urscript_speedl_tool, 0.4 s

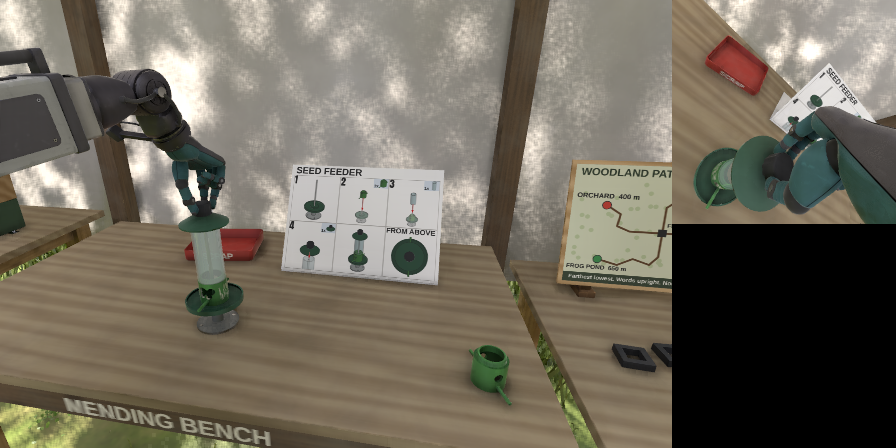R -264 237 713, 10 98 -15, 31 11 94, 27, tips 15 24 122, 24 65 122, 6 66 122, -8 28 65, -17 31 57. Base. Camera 507, 0 36 93, 100 1 0

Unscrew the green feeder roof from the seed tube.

speedl(in_tool([0.006, -0.003, -0.002, -0.28, -0.21, -2.00]), a=5)
rq_move(225)
set_thumb([0.007, 0.040, -0.023])
set_index([-0.002, -0.022, -0.007])
set_middle([-0.002, -0.020, -0.010])
set_ring([0.000, 0.002, -0.001])
set_little([0.000, 0.000, 0.000])
set_base([0.000, 0.000, 0.000])
